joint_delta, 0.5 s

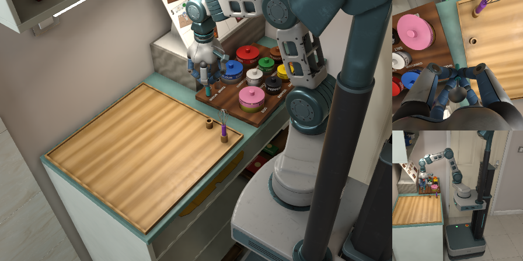R joints 71 -67 14 103 -1 64 -32, 484 -181 956, 0 1 -100, 87 49 0, 7, tips 0 -13 154, 13 0 155, 0 13 154, -13 0 155. Torso joints 557. Base. Camera -188 668 1838, 46 -53 -72, -80 -60 -7

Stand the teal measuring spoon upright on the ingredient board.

R482579572412506513435493t500520487i467500474m500468475r533500474 B500500500
